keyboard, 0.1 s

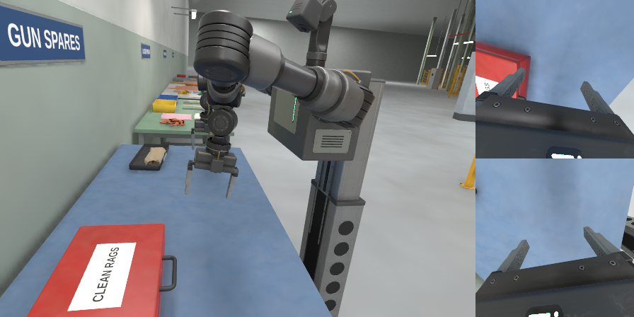R -114 379 1270, 0 100 1, 99 0 16, 108. L -58 363 766, -15 99 -4, 97 15 20, 110. Base. Camera 1351, 2 32 95, 100 -7 0

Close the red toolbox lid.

L> w1
